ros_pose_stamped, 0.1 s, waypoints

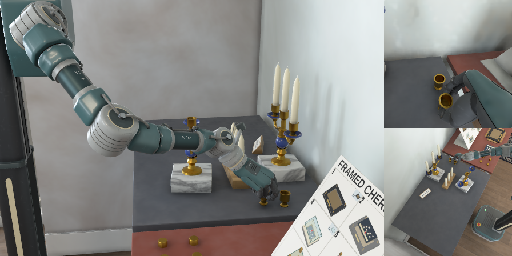R 666 -208 46, 26 33 -91, 79 -61 0, 24, tips 15 26 124, 24 64 125, 6 65 125, -10 40 59, -21 39 53. Base. Camera 341 -1331 671, 9 93 -34, 99 -10 -1
pose: {position: {x: 0.6657, y: -0.2078, z: 0.0464}, orientation: {x: -0.877, y: -0.430, z: -0.193, w: 0.096}}
gripper: {position: 0.0237}
thumb: {thumb_x: 0.0149, thumb_y: 0.0256, thumb_z: 0.1241}
index: {index_x: 0.0240, index_y: 0.0640, index_z: 0.1254}
middle: {middle_x: 0.0056, middle_y: 0.0646, middle_z: 0.1248}
ring: {ring_x: -0.0097, ring_y: 0.0397, ring_z: 0.0590}
little: {little_x: -0.0210, little_y: 0.0395, little_z: 0.0534}
base: {forward: 0.0000, left: 0.0000, turn_left: 0.000}

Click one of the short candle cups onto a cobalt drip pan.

pose: {position: {x: 0.6611, y: -0.2028, z: 0.0825}, orientation: {x: -0.875, y: -0.434, z: -0.191, w: 0.094}}
gripper: {position: 0.0095}
thumb: {thumb_x: 0.0168, thumb_y: 0.0454, thumb_z: 0.1185}
index: {index_x: 0.0219, index_y: 0.0534, index_z: 0.1224}
middle: {middle_x: 0.0055, middle_y: 0.0554, middle_z: 0.1212}
ring: {ring_x: -0.0097, ring_y: 0.0408, ring_z: 0.0567}
little: {little_x: -0.0210, little_y: 0.0405, little_z: 0.0520}
base: {forward: 0.0000, left: 0.0001, turn_left: 0.001}
